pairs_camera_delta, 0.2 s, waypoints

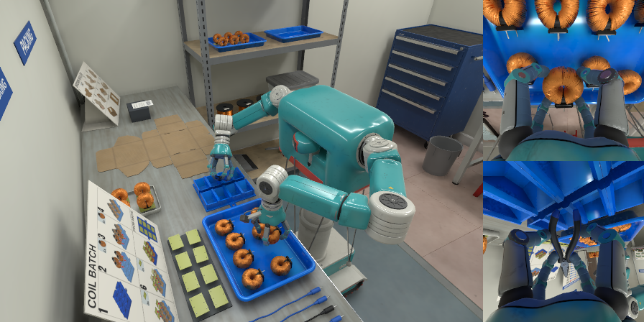R -85 61 1144, -6 98 -16, 55 -10 -83, 41, tips 0 -32 122, 38 0 122, 0 22 121, -19 0 121. L 91 227 928, 3 81 59, -93 -19 31, 56, tips 0 35 123, 36 0 123, 0 -34 123, -33 0 123. Base. Camera 1604, -2 -81 -58

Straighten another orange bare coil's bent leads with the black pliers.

R: position x=+0 y=+0 z=+0 grip=-15 thumb thumb_x=-1 thumb_y=+11 thumb_z=-4 index index_x=-22 index_y=+14 index_z=-6 middle middle_x=-10 middle_y=-31 middle_z=-22 ring ring_x=+36 ring_y=+6 ring_z=-33 | L: position x=+9 y=+30 z=+14 rotation rx=-0.7 ry=+1.8 rz=+1.8 grip=-15 thumb thumb_x=+0 thumb_y=-19 thumb_z=-7 index index_x=-27 index_y=+3 index_z=-9 middle middle_x=+3 middle_y=+25 middle_z=-9 ring ring_x=+24 ring_y=+4 ring_z=-9 | base forward=+0 left=+0 turn_left=+0.0
